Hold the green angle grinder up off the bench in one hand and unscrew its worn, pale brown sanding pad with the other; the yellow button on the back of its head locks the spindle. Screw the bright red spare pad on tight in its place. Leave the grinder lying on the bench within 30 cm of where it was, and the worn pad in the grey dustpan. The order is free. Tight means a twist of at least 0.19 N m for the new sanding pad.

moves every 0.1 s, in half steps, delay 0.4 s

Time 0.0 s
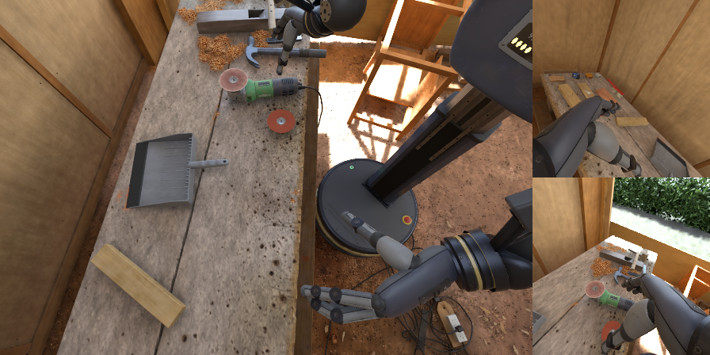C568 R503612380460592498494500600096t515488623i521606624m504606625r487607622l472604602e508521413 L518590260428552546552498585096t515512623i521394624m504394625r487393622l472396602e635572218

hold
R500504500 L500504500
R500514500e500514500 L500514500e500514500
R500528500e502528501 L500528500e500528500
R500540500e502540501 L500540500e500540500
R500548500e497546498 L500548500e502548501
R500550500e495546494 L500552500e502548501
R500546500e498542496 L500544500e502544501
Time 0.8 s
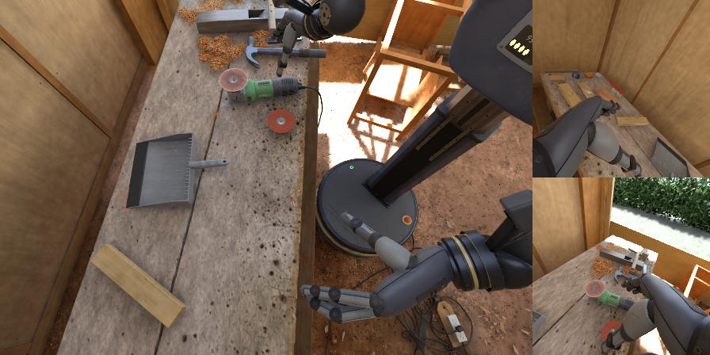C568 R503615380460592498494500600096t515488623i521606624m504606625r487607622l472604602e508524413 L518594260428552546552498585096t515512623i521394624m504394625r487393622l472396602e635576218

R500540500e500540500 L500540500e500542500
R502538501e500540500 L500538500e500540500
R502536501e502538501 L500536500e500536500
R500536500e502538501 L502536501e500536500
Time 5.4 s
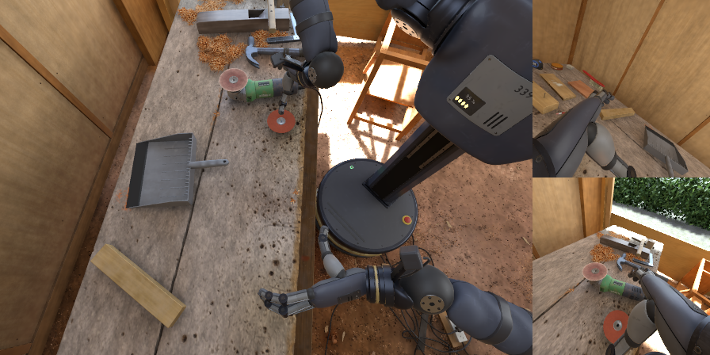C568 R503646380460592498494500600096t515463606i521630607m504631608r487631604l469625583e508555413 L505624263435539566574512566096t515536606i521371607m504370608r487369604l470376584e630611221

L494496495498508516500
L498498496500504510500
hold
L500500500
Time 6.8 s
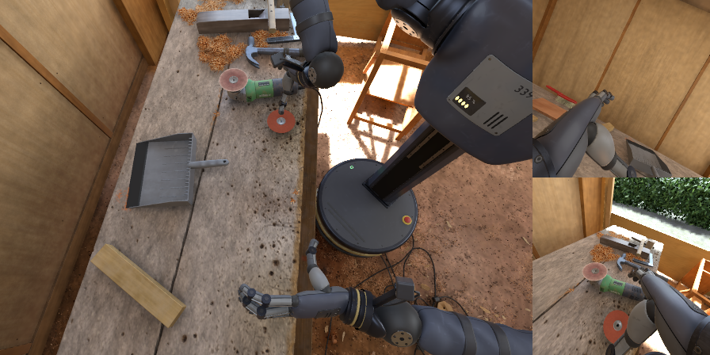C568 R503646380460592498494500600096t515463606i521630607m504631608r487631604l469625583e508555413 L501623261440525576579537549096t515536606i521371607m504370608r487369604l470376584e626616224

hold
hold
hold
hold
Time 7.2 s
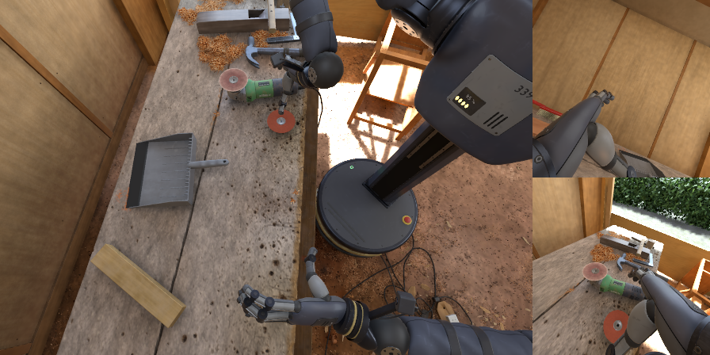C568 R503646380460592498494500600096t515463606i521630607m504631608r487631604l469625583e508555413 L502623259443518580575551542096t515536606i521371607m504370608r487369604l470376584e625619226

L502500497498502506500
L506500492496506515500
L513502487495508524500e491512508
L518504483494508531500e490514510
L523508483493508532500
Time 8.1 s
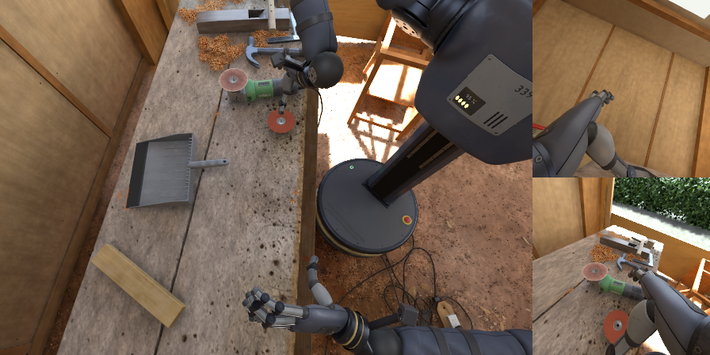C568 R503646380460592498494500600096t515463606i521630607m504631608r487631604l469625583e508555413 L505623257445510583566567535096t515536606i521371607m504370608r487369604l470376584e623623228

hold
L500500500502500501500
L501500498500500503500
L506502495498500506500
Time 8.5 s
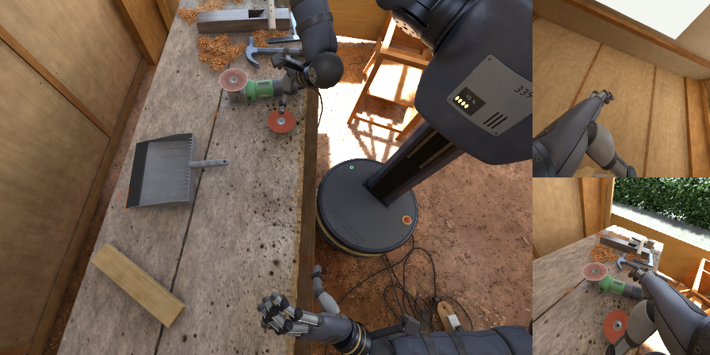C568 R503646380460592498494500600096t515463606i521630607m504631608r487631604l469625583e508555413 L509624254447506585556577530096t515536606i521371607m504370608r487369604l470376584e622625229

L517504491496502515500
L528508486495504526500e491508508
L539514482493504532500e489510511
L546516480492502537500e489514514
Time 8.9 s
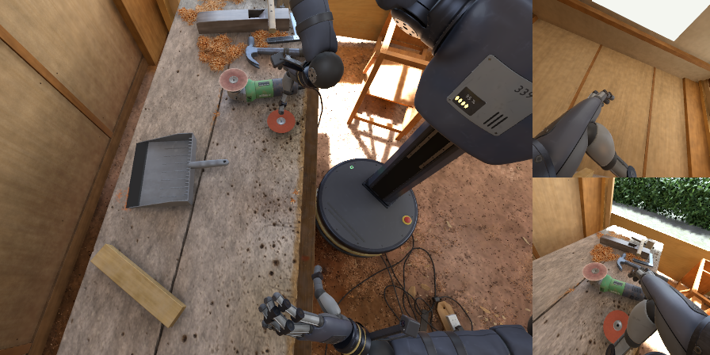C568 R503646380460592498494500600096t515463606i521630607m504631608r487631604l469625583e508555413 L509624254447505585555578530096t515536606i521371607m504370608r487369604l470376584e621625230

L552520482492502540500e488516516
L552518482495500536500
L544518486495500529500
L533512490496500522500
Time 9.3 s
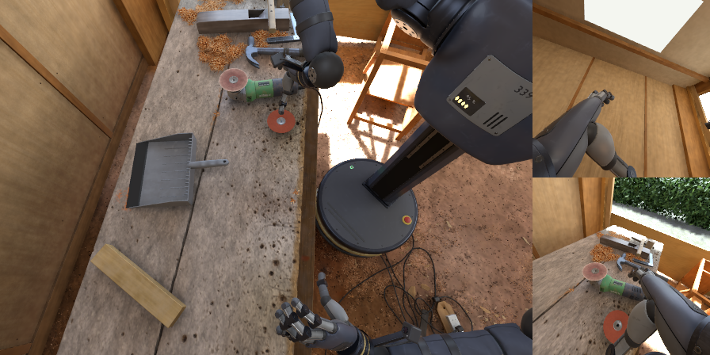C568 R503646380460592498494500600096t515463606i521630607m504631608r487631604l469625583e508555413 L516626251449498586539588525096t515536606i521371607m504370608r487369604l470376584e620628232

L518506496
L504502501500502503500
hold
hold
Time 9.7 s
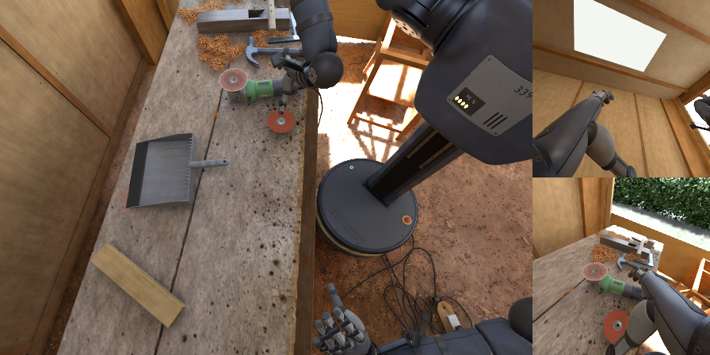C568 R503646380460592498494500600096t515463606i521630607m504631608r487631604l469625583e508555413 L525629247450490586518596522096t515536606i521371607m504370608r487369604l470376584e619631234

hold
L504500498499500502500
L514504495498498509500
L530510490498498519500
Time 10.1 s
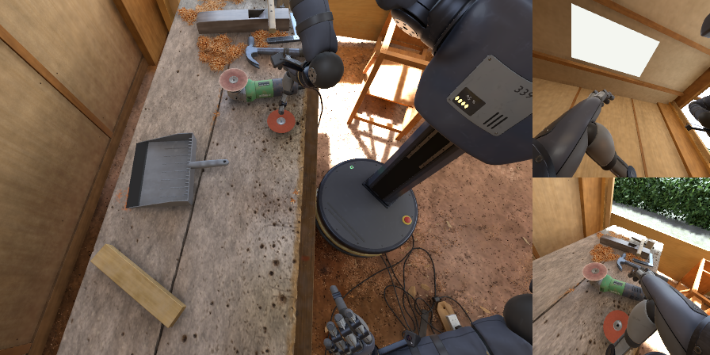C568 R503646380460592498494500600096t515463606i521630607m504631608r487631604l469625583e508555413 L527630247451488586513597521096t515536606i521371607m504370608r487369604l470376584e618631235

L544516488497498528500e491506508
L548518486495496529500e491502508
L537512491496498522500e492504507
L520506497499500512500e496504505
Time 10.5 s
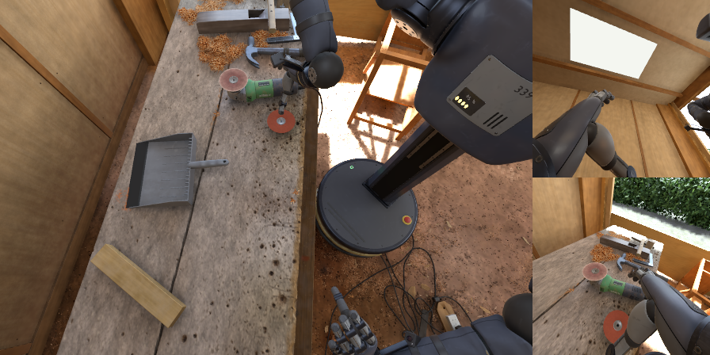C568 R503646380460592498494500600096t515463606i521630607m504631608r487631604l469625583e508555413 L531631246451485586506598521096t515536606i521371607m504370608r487369604l470376584e618632236

L504502501
hold
hold
hold
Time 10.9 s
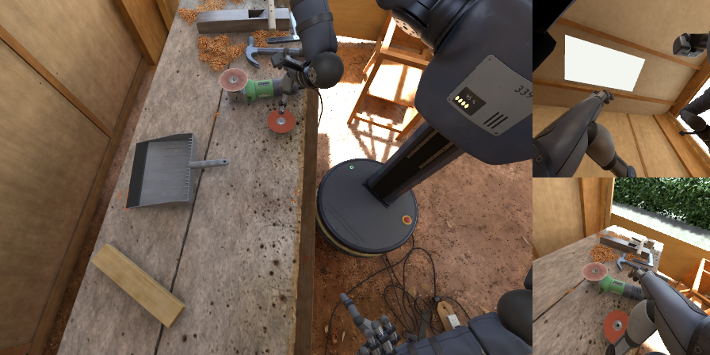C568 R503646380460592498494500600096t515463606i521630607m504631608r487631604l469625583e508555413 L538634243452479585490598518096t515536606i521371607m504370608r487369604l470376584e617633237

R502500501
R504504501498502496500
R512510501496506492500
R518516499494510488500
R526522499491512483500
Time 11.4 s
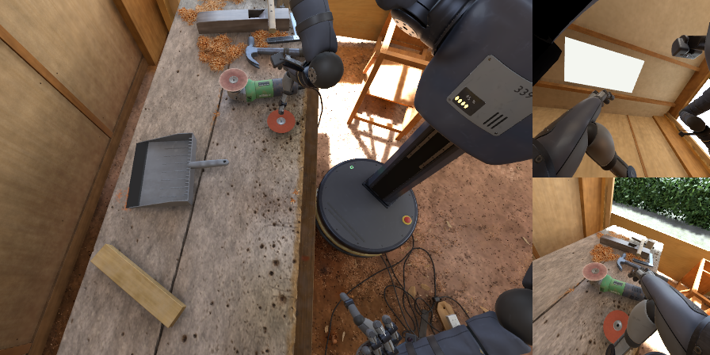C568 R503646380460592498494500600096t515463606i521630607m504631608r487631604l469625583e508555414 L538634243452479585490598518096t515536606i521371607m504370608r487369604l470376584e616633237

R532526497487514480500
R539528495484518475500
R546528490482522471500e505538539
R552528484477526467500
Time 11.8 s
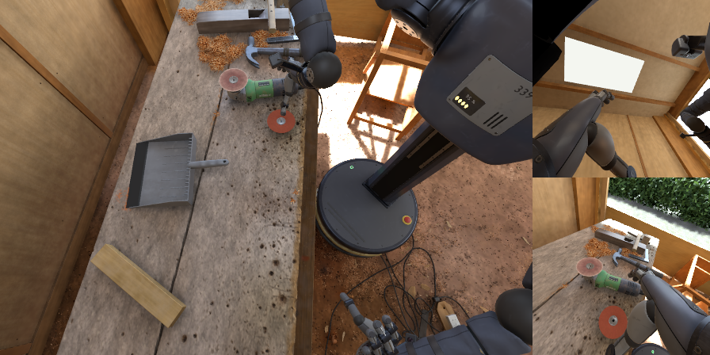C568 R506649380466594497500504600096t515463606i521630607m504631608r487631604l469625583e508557415 L538634244452479585490598518096t515536606i521371607m504370608r487369604l470376584e616633237

R557528478475530463500
R561524469472532461500
R563516460469534459500e518554549
R560508451463538456500e527564556
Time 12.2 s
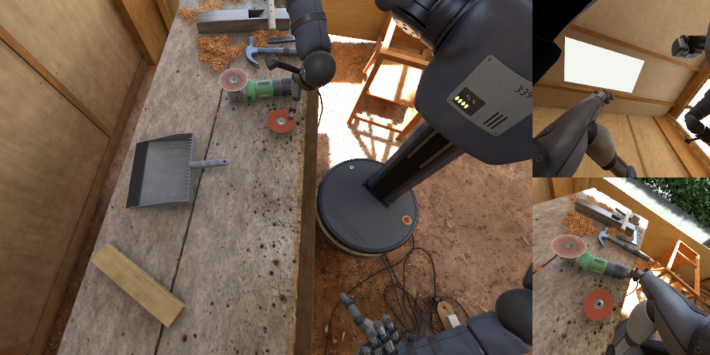C568 R518656377486598486520517597096t515463606i521630607m504631608r487631604l469625583e509565424 L538634243452479585490598518096t515536606i521371607m504370608r487369604l470376584e616633237

R555498444460544457500e535564560
R546486437457548454500e542566557
R533472430455552453500
R515460428452556454500
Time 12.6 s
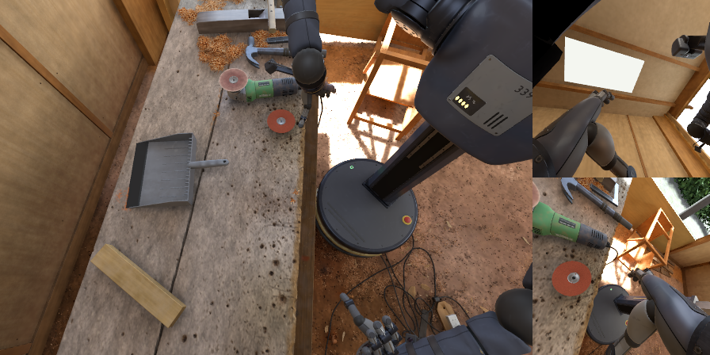C568 R532659368509593463551527582096t515463606i521630607m504631608r487631604l469625583e513576434 L538634243452479585490598518096t515536606i521371607m504370608r487369604l470376584e616633237

R495450431450562457500e567574557
R472442438448568456500e577572554
R445436453448572456500e583570546
R422432470449574458500e590568541
